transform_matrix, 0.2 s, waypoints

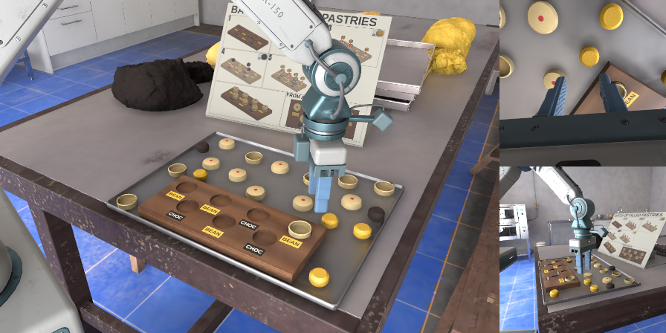R 576 -135 59, 0 0 -100, -59 -81 0, 42. Base. Camera 107 -513 477, 55 65 -52, 76 -65 0
matrix: 0.805 -0.593 -0.002 0.576 -0.593 -0.805 0.001 -0.135 -0.002 0.000 -1.000 0.059; gripper: 0.042
base: 0.000 0.000 0.000

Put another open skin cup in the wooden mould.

matrix: 0.841 -0.541 -0.007 0.675 -0.541 -0.841 0.001 -0.107 -0.006 0.003 -1.000 0.054
base: 0.000 0.000 0.001
